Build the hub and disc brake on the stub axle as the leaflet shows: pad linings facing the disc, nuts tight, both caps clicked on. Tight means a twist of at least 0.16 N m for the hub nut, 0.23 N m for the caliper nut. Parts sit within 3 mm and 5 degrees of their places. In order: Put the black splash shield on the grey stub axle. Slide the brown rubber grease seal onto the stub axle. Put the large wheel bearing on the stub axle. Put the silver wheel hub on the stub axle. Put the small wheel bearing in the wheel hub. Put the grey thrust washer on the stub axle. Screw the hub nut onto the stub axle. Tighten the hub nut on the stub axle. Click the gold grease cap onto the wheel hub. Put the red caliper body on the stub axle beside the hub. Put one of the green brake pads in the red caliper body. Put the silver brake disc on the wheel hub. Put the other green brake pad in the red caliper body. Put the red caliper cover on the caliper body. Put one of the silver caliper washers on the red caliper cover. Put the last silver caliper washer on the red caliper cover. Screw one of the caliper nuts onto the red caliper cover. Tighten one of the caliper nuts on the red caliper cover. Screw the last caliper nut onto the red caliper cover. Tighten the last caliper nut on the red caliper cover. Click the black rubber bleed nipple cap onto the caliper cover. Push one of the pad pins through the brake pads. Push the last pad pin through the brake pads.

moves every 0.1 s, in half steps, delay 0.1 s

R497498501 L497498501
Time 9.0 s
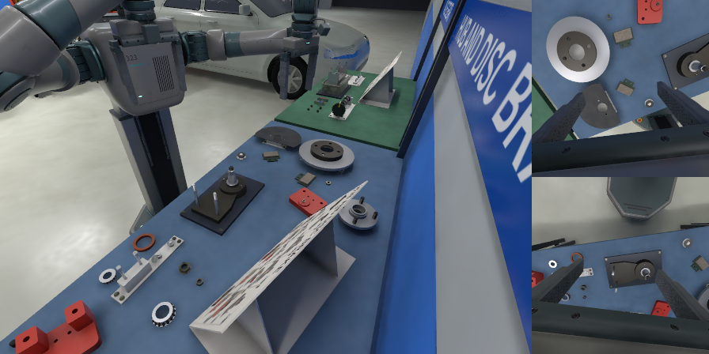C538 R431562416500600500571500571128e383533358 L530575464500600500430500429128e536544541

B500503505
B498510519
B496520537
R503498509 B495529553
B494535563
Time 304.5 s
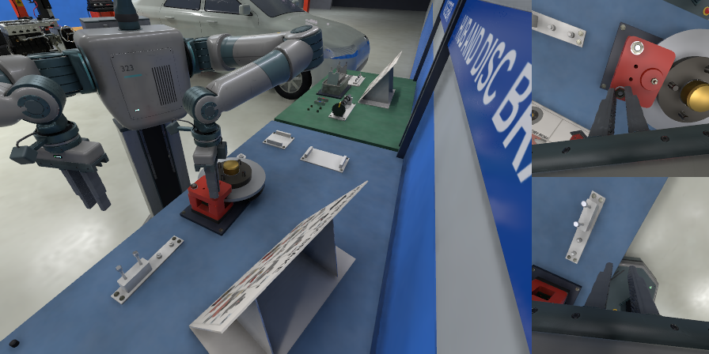C538 R401611358500600500401500515028e321544329 L467622384500600500517500599016e528535439

L501500503498644499500
L501500503498648499500
L501500503500648500500e504512501
L501500504500650500500
L501500504500650500500
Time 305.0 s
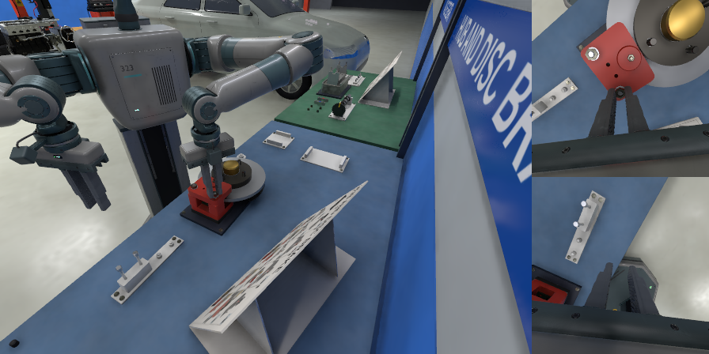C538 R400611358500600500401500515028e321544329 L467622384500600500592500540016e529538439

L501500504500650500500
L501500504500648500500
L503500505500648500500
L503500505500648500500e502510501
L503500503500650500500
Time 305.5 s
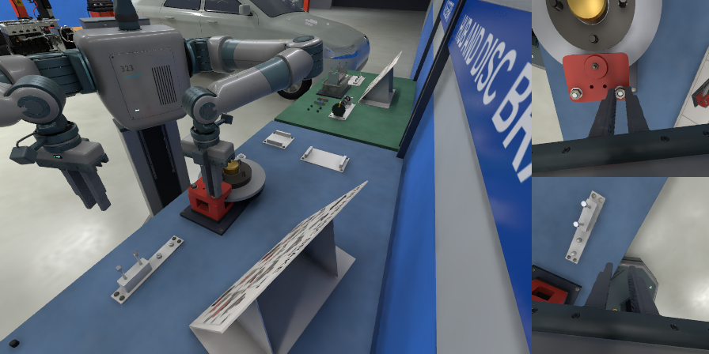C538 R401611358500600500401500515028e321544329 L466622384500600500583500444016e529541439

L503500503500650500500
L503500503500650500500
L503500503500648500500
L503500503500648500500e502508501
L503500503500648500500
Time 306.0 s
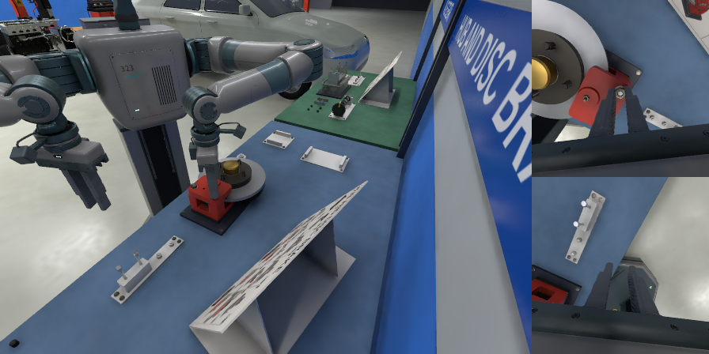C538 R401610358500600500401500515028e321544329 L466622384500600500497500400016e530543440

L503500503500648500500
L504500501500648500500
L504500501500650500500
L504500501498650499500e499508497
L504500501498650499500
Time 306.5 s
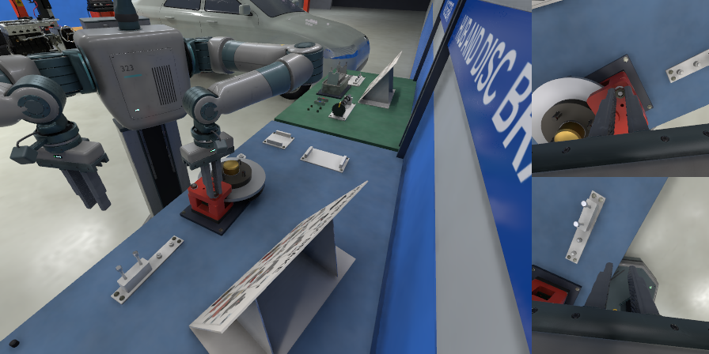C538 R401610358500600500401500515028e321544329 L466622384499600501414500450016e530545440

L504500501498648499500
L504500501498648499500
L502500501498620499500
L502498501498578499500
hold
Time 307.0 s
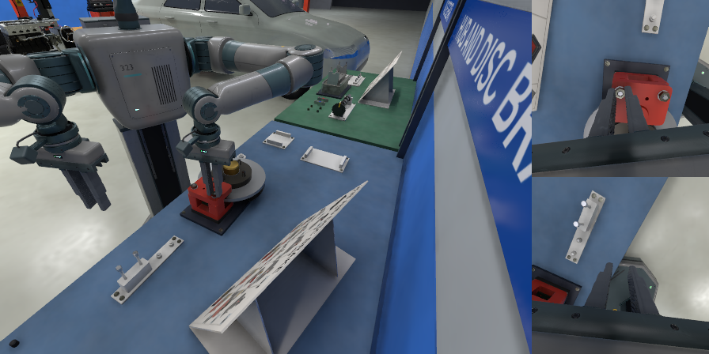C538 R401611358500600500401500515028e321543329 L467622384500600501406500535016e530546440

hold
hold
hold
L502498501498500499515
L502498501498498499510
